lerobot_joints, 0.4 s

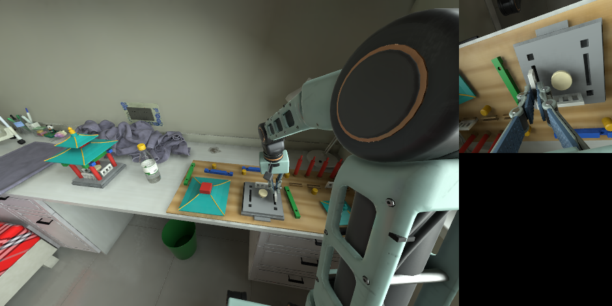R joints -15 12 -3 116 -15 51 21, 449 26 95, 8 -21 -98, 0 98 -21, 7. Torso joints 218. Base. Camera 6 148 589, 79 12 -59, 15 -99 0
{"j1.pos": -14.6, "j2.pos": 12.4, "j3.pos": -2.9, "j4.pos": 115.7, "j5.pos": -15.5, "j6.pos": 51.1, "j7.pos": 20.9, "grip.pos": 5, "t1.pos": 217.8, "forward.pos": 0.0, "left.pos": 0.0, "turn_left.pos": 0.0}

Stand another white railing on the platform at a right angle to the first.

{"j1.pos": -14.4, "j2.pos": 14.0, "j3.pos": -3.0, "j4.pos": 116.0, "j5.pos": -15.6, "j6.pos": 49.7, "j7.pos": 21.1, "grip.pos": 0, "t1.pos": 217.8, "forward.pos": -0.1, "left.pos": 0.2, "turn_left.pos": 0.0}
